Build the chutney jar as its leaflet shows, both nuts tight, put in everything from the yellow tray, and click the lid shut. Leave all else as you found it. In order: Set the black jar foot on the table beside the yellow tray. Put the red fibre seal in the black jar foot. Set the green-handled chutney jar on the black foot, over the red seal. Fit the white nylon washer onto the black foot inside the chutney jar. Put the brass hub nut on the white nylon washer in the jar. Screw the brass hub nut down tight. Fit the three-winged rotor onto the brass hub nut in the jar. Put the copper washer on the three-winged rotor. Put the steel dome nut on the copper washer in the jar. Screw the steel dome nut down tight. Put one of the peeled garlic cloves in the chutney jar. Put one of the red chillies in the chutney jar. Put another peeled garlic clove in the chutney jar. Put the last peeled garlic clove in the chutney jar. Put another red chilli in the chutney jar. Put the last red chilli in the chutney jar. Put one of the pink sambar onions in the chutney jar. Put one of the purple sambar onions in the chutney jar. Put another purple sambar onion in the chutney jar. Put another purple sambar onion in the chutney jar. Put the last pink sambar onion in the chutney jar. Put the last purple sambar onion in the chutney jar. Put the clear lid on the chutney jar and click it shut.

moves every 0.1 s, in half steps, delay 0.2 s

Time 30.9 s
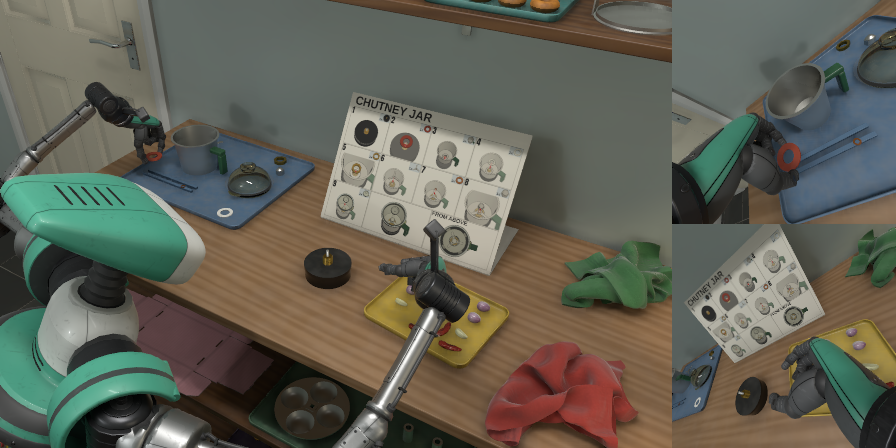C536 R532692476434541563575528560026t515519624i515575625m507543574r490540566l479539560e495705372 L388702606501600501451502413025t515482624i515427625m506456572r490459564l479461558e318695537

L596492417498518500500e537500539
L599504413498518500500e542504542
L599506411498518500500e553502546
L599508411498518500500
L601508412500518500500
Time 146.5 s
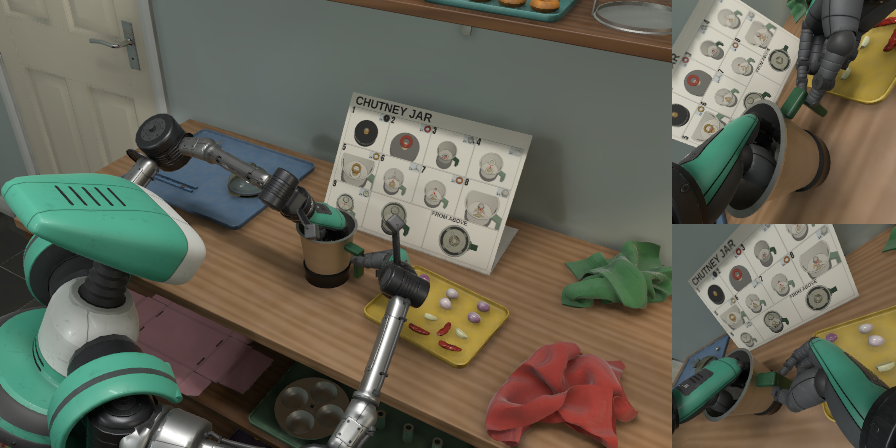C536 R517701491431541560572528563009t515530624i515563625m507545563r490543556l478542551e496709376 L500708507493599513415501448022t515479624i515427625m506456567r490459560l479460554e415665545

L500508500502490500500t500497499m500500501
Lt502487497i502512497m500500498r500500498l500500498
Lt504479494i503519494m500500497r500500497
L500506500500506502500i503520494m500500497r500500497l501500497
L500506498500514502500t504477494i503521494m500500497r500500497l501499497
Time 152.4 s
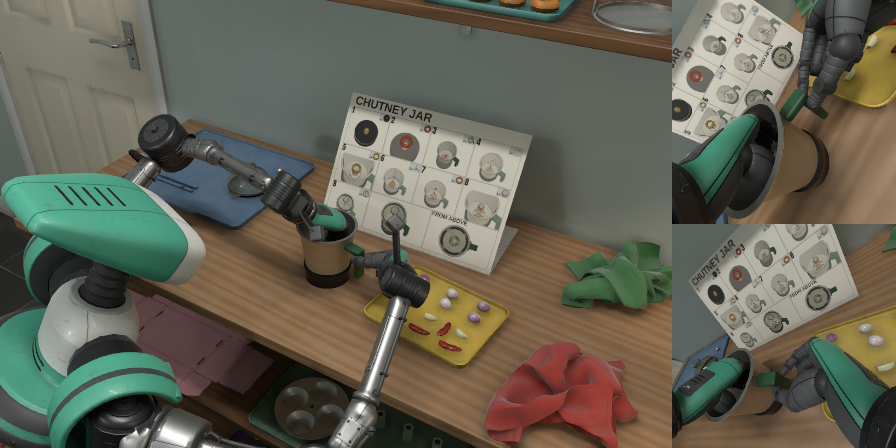C536 R517701491431541560572528563009t515530624i515563624m507545563r490543556l478542551e496709376 L500708507492599513414500449024t521479624i514425626m507455563r490458556l478458551e416664543

L498438500498500498500t498500500m500501503r500501502l500501502e490476490
L498414500495500495500t497499500i501500499m500501507r500502506l500501503e488476491
L498414500490500492500t496499500m500502507l501503504e490488498
L496434499488500491500t497500500i501500500m499500506l501501505e494504507
L498462500491500494500m499500505r500500502e498508508
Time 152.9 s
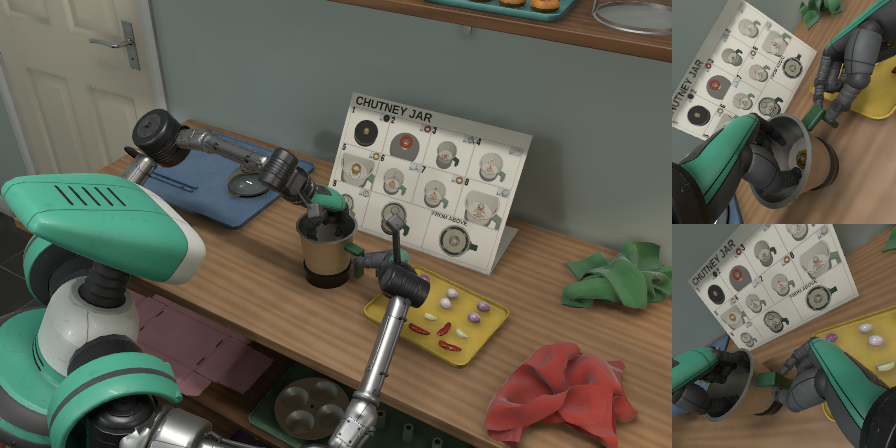C536 R517701491431541560572528563009t515530624i515563625m507545563r490543556l478542551e496709376 L500692506495599511414502449025t518481624i514425625m507457568r490460560l478460553e414659542

Lt498501500i500501500r500500502l500500503
L500498500r500500502
Lr500500502l500500502
Lr500500502
Lt500502501i500497501
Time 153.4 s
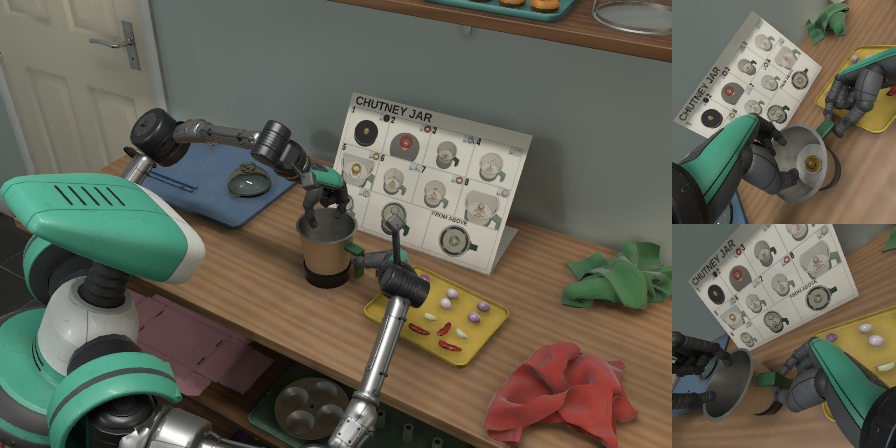C536 R517701491431540560572528563009t515530624i515563625m507545563r490543556l478542551e496709376 L500685506499600506414502449025t515481624i515425625m506457574r490460564l478461559e414660542

Lt500510502i500488502
Lt500521501i500477500
Lt500526498i500476498
Lt500520497i500482497r500500501
hold
hold
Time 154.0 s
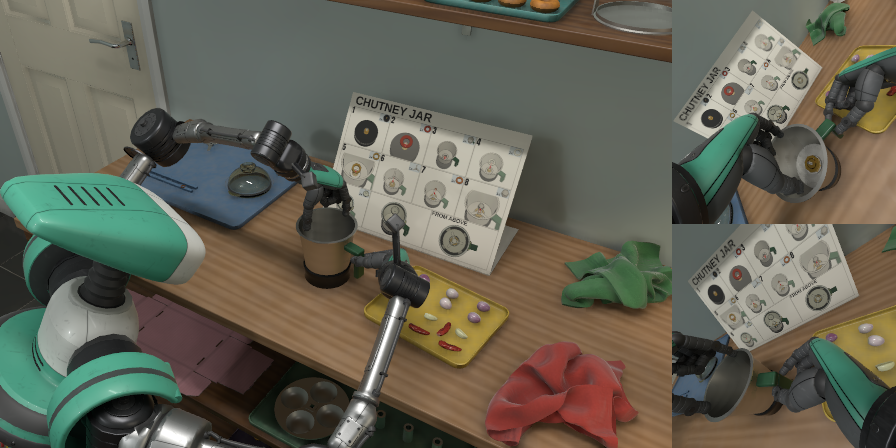C536 R517701491431541560572528563009t515530624i515563625m507545563r490543556l478542551e496709376 L500685506499600506414502449057t515502625i515402626m506457574r490460565l478461560e414660542

hold
L492486510500498500500i500499500
Rt503512496i501493498 L482478527500494500500t500498501i500502501
Rt503509497i501495499 L468488554500490500500t500496501i500504501r500500499
Rt502506498i500497499 L452508580502484502500t500492502i500508502m500500498r500500498l501500498
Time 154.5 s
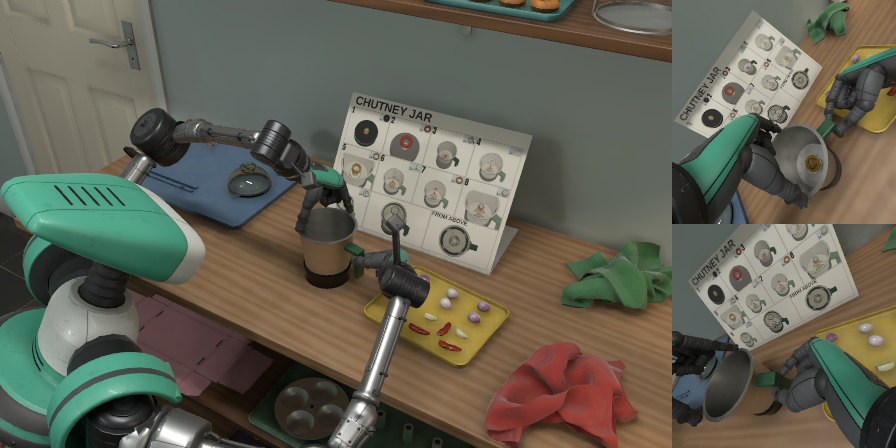C536 R517701491431540560572528563009t515530624i515563625m507545563r490543556l478542551e496709376 L499684507499600506415502448071t515512623i515396624m506457574r490460566l478461560e413660543

Rt501502500i500498500 L443518594502480502500t500496501i500501500m500500501r499500500l501500500e439520546
Rt500499501i500500499 L442518598502480502500t500497501i500498500m500500501e433520543
Rt500498500i500501500 L440516597502480502500t500494501i500501500m500500499r500499499l500500499e434524539
Rt500500499i500499500 L439518599502480502500t500498500i500499499m500499500r501500500l500501500e437530535
Rt500499500i500501500 L439520599503480505500i500500499r500500501e438532531
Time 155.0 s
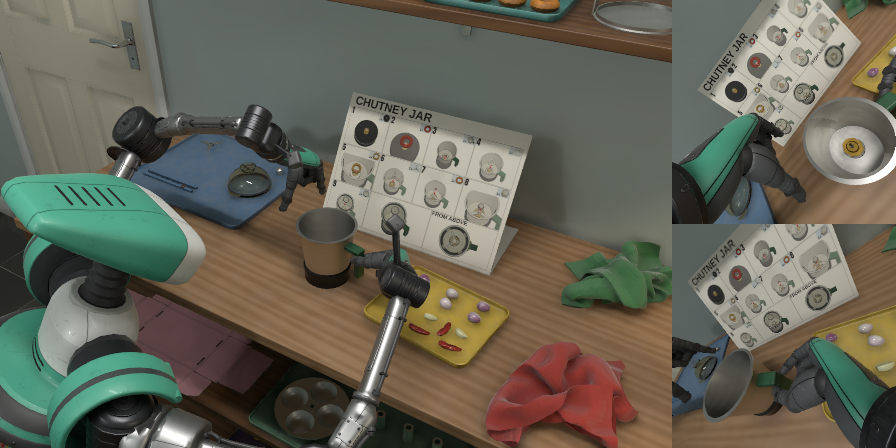C536 R517701491431541560572528563011t515528625i515565625m506545563r490543556l478542551e496709376 L485686531497600506424502435060t515505625i515403626m506457574r490460566l479461559e396666555

Rt500497500i500503500 L442518598503480505500t500500499i500500499r500500501l500500501e441532526
Rt500494500i500506500m500500503r500498503l501498502 L442518598502478502500t500498499i500503499e438532521
Rm500498507r500499503l501498503 L440518597502478502500t500495500i500504500
Rm500498508r500498506l501498506 L440518597503480503500t500496500i500504499
Rt501500500m500500506 L442516598503480503500t500496499i500505496
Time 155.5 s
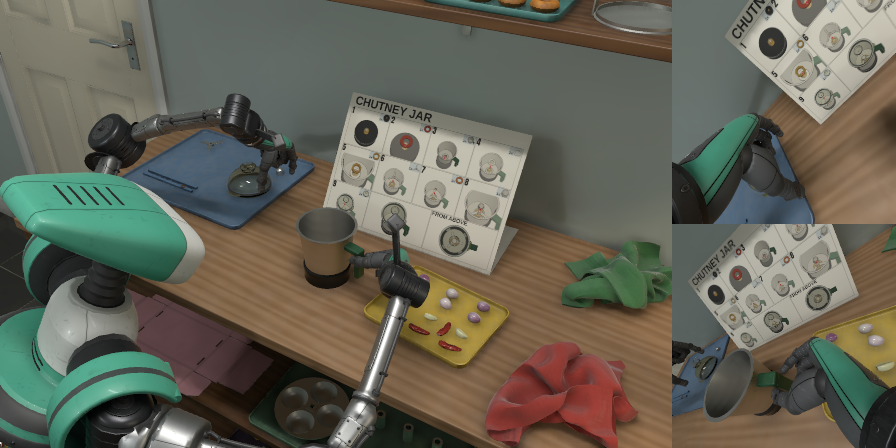C536 R517701491431540560572528563018t515524624i515569625m506544565r490542558l479541552e496709376 L469691558494600506439501421054t515501624i515407625m506456574r490460566l479461560e379675562

Rm500501504l500499503 L442518598502478502500t500496498i500505493
Rm500500502r500500502l500500502 L442518598502478502500t500496494i500505492
Rm500500502r500500502l500500502 L439518599503480503500t500495493i500504492
Rr500500502 L439516599503480503500t500495490i500504492
Rr500500502 L441518600503478503500t500495491i500504493
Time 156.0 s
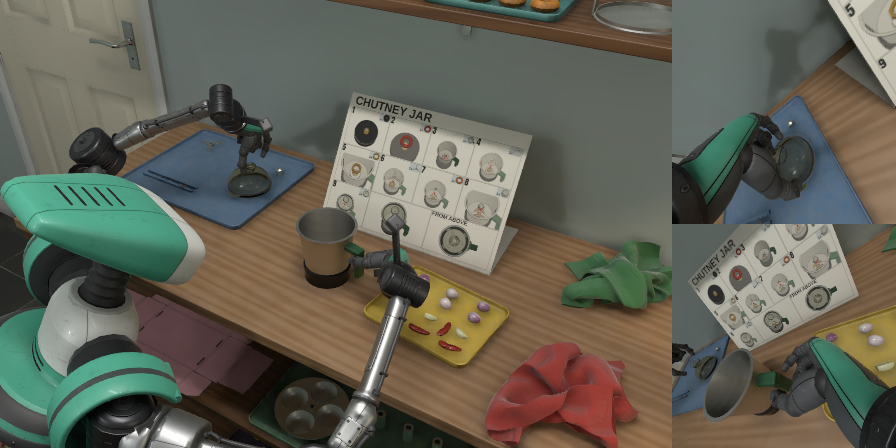C536 R517701491431541560572528563020t515523624i515571625m507543573r490541563l479539558e496709376 L452696585491599506455501411042t515493621i515416617m506456574r490460566l479461560e367685564

L442518598504478501500t501495492i501505495
Rr500499501 L442518598502480500500t501494494i501504497
L440518597502480502500i501504499
L442518598503480503500t500495498i500504500
L441518600503480503500t500495499i500505500
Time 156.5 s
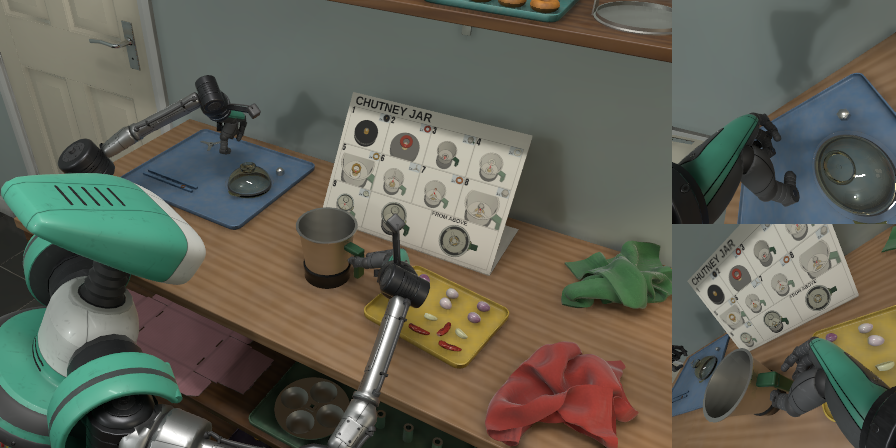C536 R517701491431541560572528563020t515523624i515571625m507543574r490541566l479539559e496709376 L438701610488599505472501404031t516485609i516423608m506456574r490460566l479461560e361690564

L441516600504480501500t501495500i501505500
L442516598504480501500i501505500e510492500
L445518594504480501500t501498500i501504500e515486499
L448518587504482501500i500503500e520490502
L464530560504488501500t500497500
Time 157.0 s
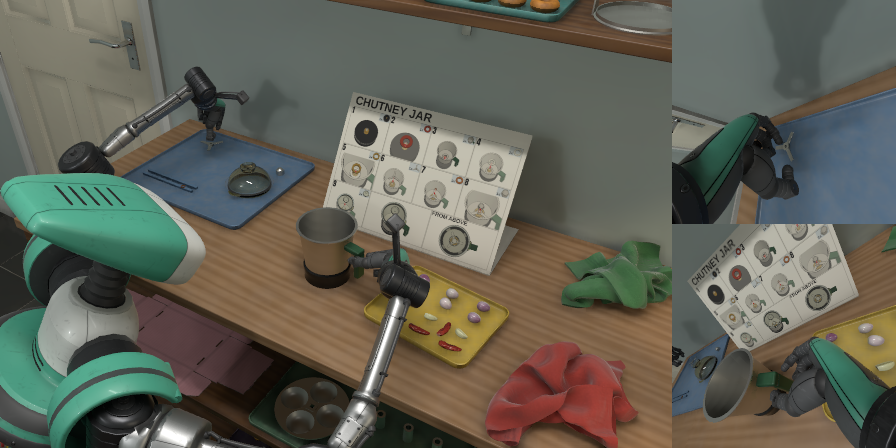C536 R517700491431541560572528563020t515523624i515571625m507543574r490540566l479539559e496709376 L420707640485599503492502400019t517478607i517431608m506456574r490460566l479461560e363690564

L485536530504494501500t500496500
L496524509t500499499i500503499
L500506502t500497498i501505498m500500498r500500498l500500498
Lt500501500i500501500m500501500r499500500l501500500
Lt500499501i499498501m500500501r500500501
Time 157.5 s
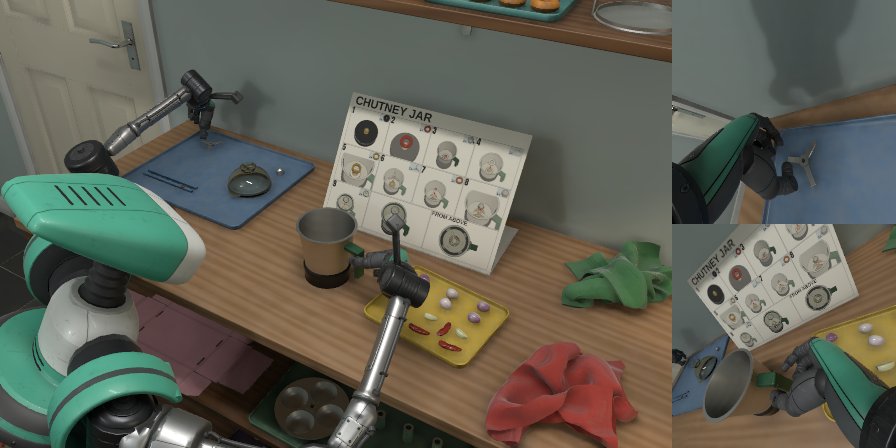C536 R517701491431541560572528563020t515523624i515571625m507543574r490540566l479539559e496709376 L413714651484599503500503400014t517474606i517434608m506456574r490460566l479461560e364691565

Lt500500501i499497501r500500501l500500501
hold
L503508495
L510524484502502498500
L510536482
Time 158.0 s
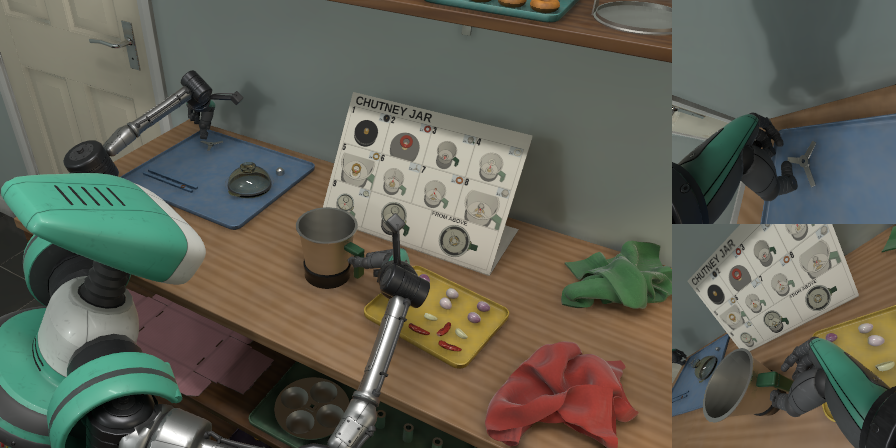C536 R517701491431541560572528563020t515523624i515571625m507543574r490540566l479539559e496709376 L413714651484599504500504400014t517473607i517433608m506456574r490460566l479461560e364691565

L504538491
L500528498
L500512498
hold
hold
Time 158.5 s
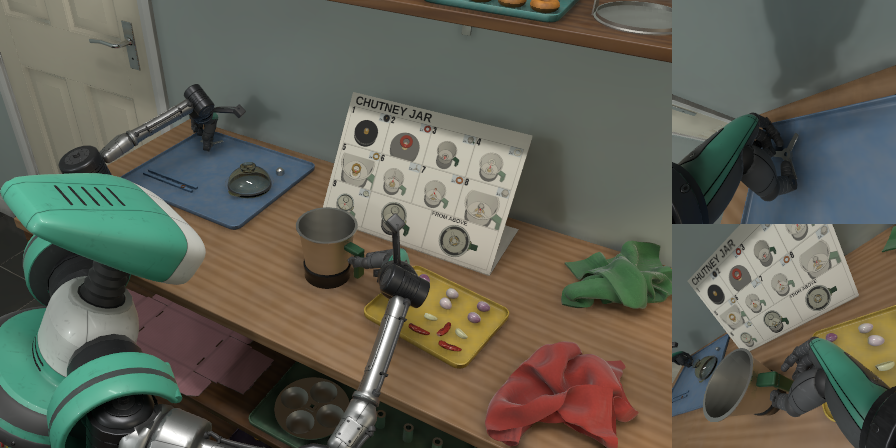C536 R517701491431541560572528563020t515523624i515571625m507543574r490540566l479539559e496709376 L415721648485599505499505400013t517473606i517433608m506456574r490460566l478461560e360694564

L500502502t501499502i500503500
L500500502t501497502i501505500
Lt501496501i501505500
Li501506500
Li501505500
Lt500498501i500505500
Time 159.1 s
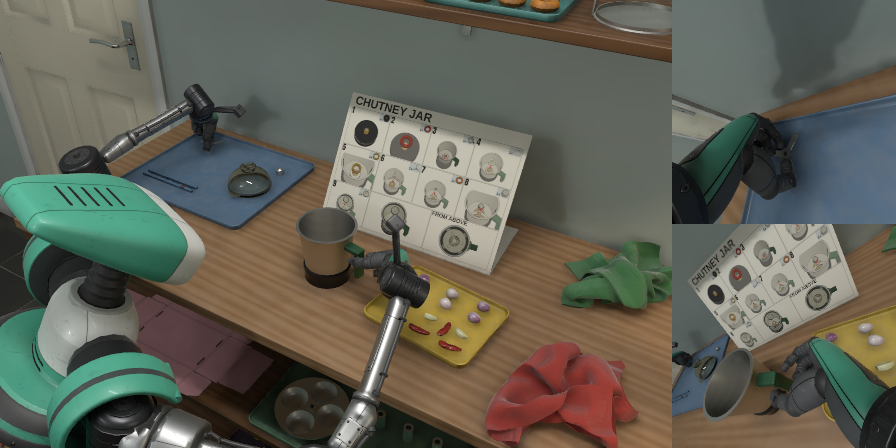C536 R517701491431540560572528563020t515523624i515571625m507543574r490540566l479539559e496709376 L415721648485599505499505400007t517469606i518437608m506456574r490460566l478461560e361694564

Li500501499
Lt501501500i500502498
Lt501499499i501505497m500500497r500500497l501500498
hold
Lt501498499m500500497r500500497l501500497
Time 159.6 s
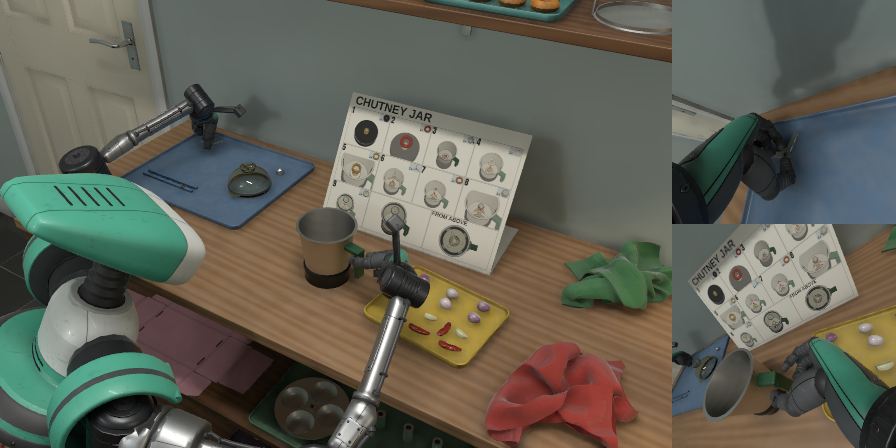C536 R517701491431540560572528563020t515523624i515571625m507543574r490540566l479539559e496709376 L416721648485599505499505400004t517468606i518440608m506456574r490460566l478461560e361694564

L500502502t500498499m500500497r500500497
L500498502m500500497r500500497l500500498
L500494502m500500497r500500497l500500498
L500488502
L500480500m500500497r500499498l501499498
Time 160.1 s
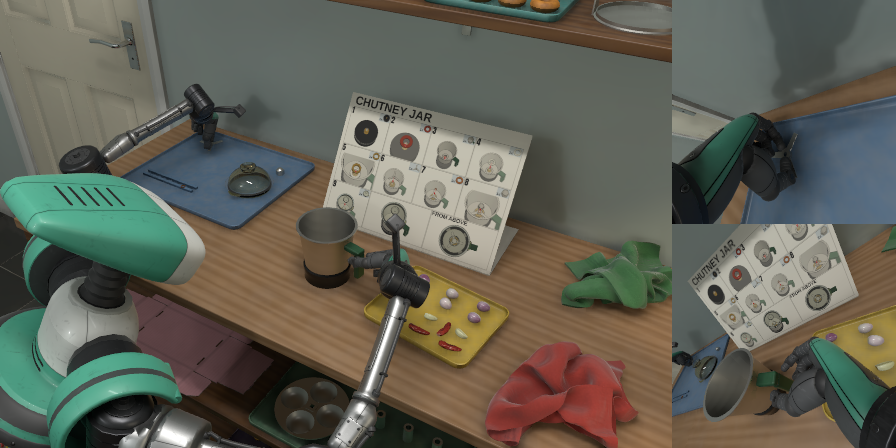C536 R517701491431540560572528563020t515523624i515571625m507543574r490540566l479539559e496709376 L415721648485599505499505400004t518467606i518440608m506456569r490460561l479461556e361694565

L500476498
L500478498
L498486500t500498498m500499499r500499499l500499499
hold
hold
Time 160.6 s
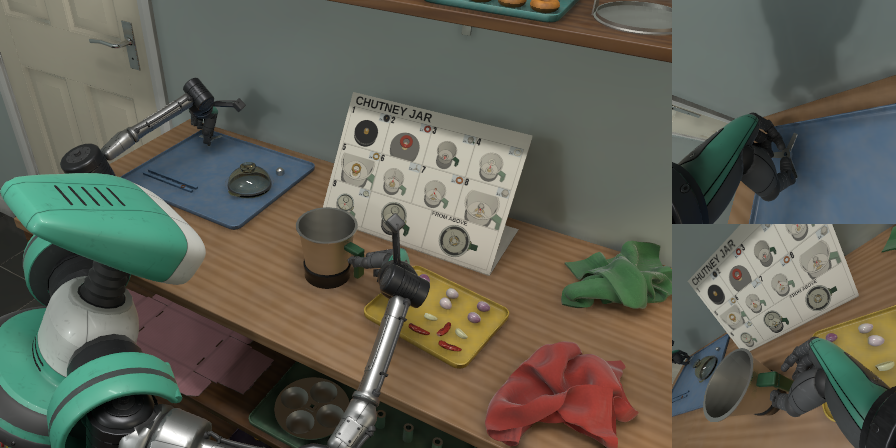C536 R517701491431541560572528563020t515523624i515571625m507543574r490540566l479539559e496709376 L416717648485599505499505400004t518467606i518441608m506456565r490459559l479460553e362693565

hold
L503478497
L507458487r499499499
L525452458500504500500
L545460426500508500500
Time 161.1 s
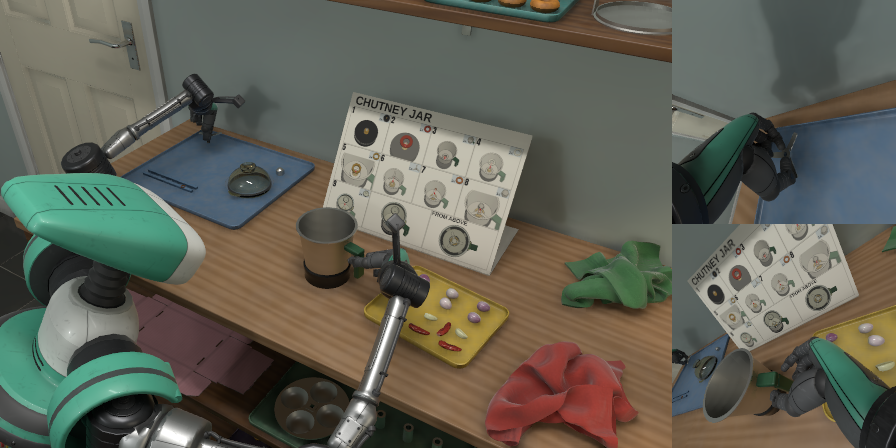C536 R517701491431541560572528563020t515523624i515571625m507543574r490540566l479539559e496709376 L416712647485599505499505400004t518467606i518440608m506455565r490458558l479459553e363691565

L558468404498512498500
L564474393497512497500e495492495
L565478391496512499500e502488498
L565478389498512500500e512486501
L565480389496512499500e520482500
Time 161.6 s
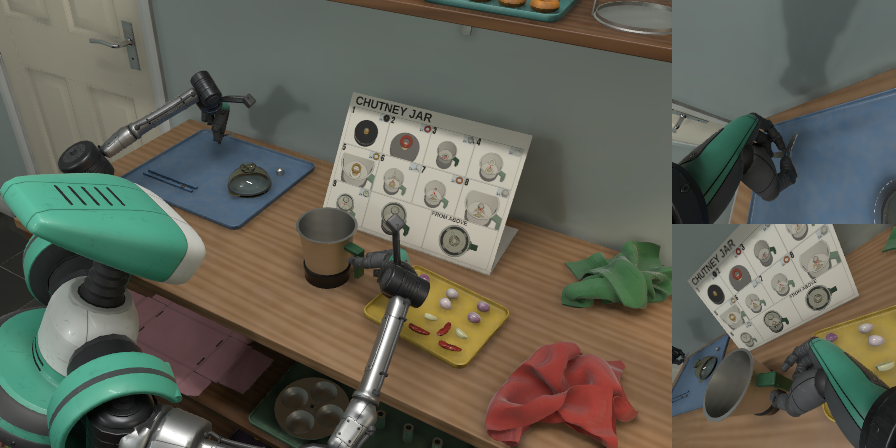C536 R517701491431541560572528563020t515523624i515571625m507543574r490540566l479539559e496709376 L431703622487599506490505401004t518467606i518440608m506455565r490458557l479459553e362690564

L565480389497512497500
L565480389497512497500
L567478390496514499500
L567478390496514499500
L565478389497512497500e553462493
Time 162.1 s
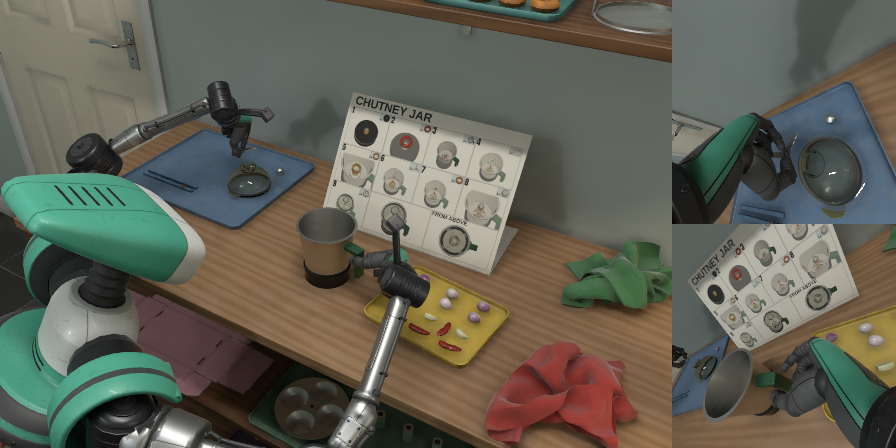C536 R517701491431541560572528563020t515523624i515571625m507543574r490540566l479539559e496709376 L449697593489599506478504402004t518467606i518440608m506455565r490458557l479459553e370685565

L565480391497512497500e555460490
L565478391497512497500e562464487
L565478391498512500500e572462481
L565478391498512500500e573462475
L565478391497512497500e574464469
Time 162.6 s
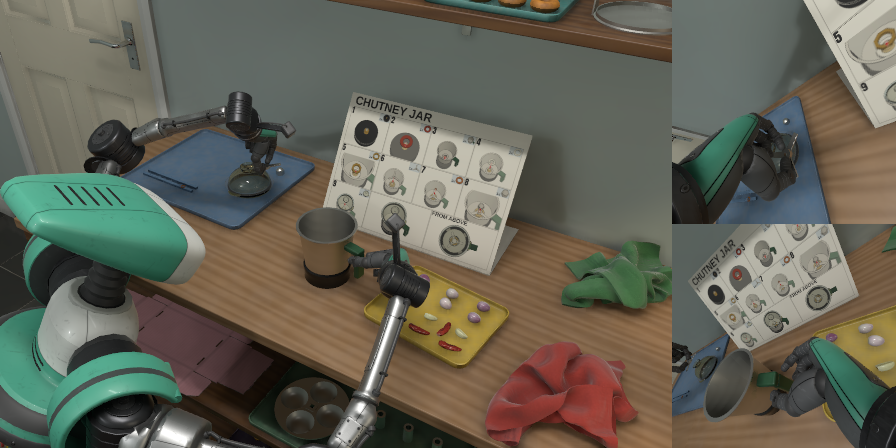C536 R517701491431541560572528563020t515523624i515571625m507543574r490540566l479539559e496709376 L466692563492599506467503406004t518467606i518440608m506455565r490458557l479459553e386675561

L564478393497512497500e571466464
L564478393498514498500e575468457
L565476391498514498500e574470451
L565478391498512498500e572472444
L564478393499512496500e569474437
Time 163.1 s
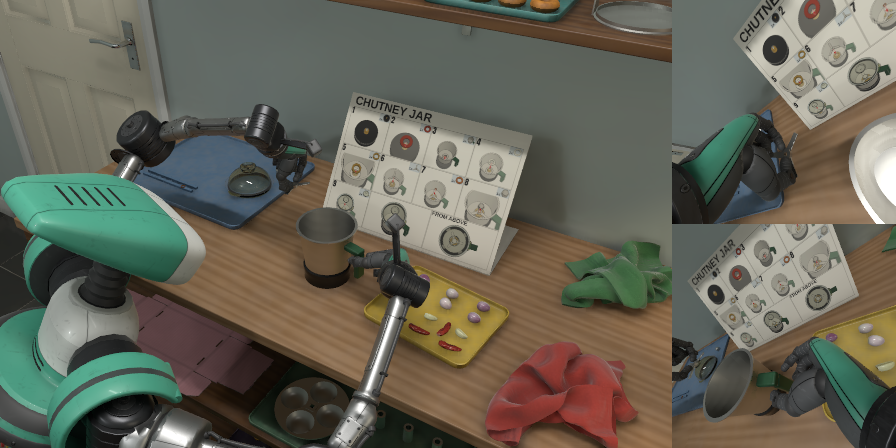C536 R517701491431541560572528563020t515523624i515571625m507543574r490540566l479539559e496709376 L484686533493600505456502410004t518467606i518440608m506455565r490458557l479459553e407665550

L561488399499512496500e565482436
L552498411498510498500e556490443
L531520443498506498500e533502470
L511536476
L503528497
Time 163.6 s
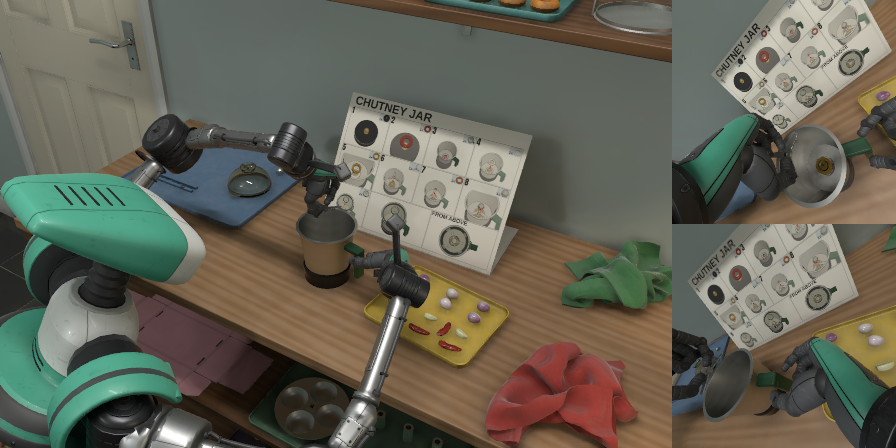C536 R517701491431540560572528563020t515523624i515571625m507543574r490540566l479539559e496709376 L498684509495600505448502414004t518467606i518440608m506455565r490458557l479459553e421661536

hold
hold
L498498498
hold
hold
